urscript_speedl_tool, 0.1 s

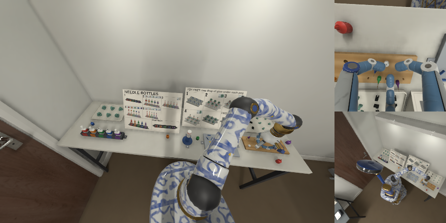R 602 685 338, -2 100 0, -83 -1 56, 24, tips 0 -20 133, 17 10 132, -17 10 133. Base. Camera 1508, 0 73 69, 100 0 0

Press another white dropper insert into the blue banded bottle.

speedl(in_tool([-0.022, -0.015, 0.035, 0.00, 0.00, 0.00]), a=5)
rq_move(212)
set_thumb([0.000, 0.000, 0.000])
set_index([0.000, 0.000, 0.000])
set_middle([0.000, 0.000, 0.000])
set_base([0.000, 0.000, 0.00])
